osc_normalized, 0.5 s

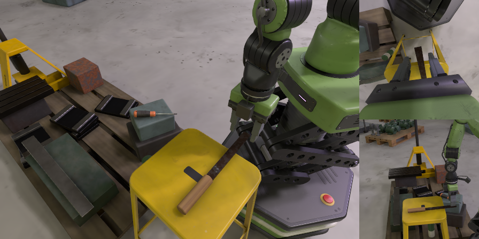R 293 116 630, 0 0 -100, -64 77 0, 47. Camera 515 466 1056, -11 -70 -71, -99 17 -2

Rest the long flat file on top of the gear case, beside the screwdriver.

[0.001, 0.009, -0.161, 0.000, 0.000, 0.000, -0.01]
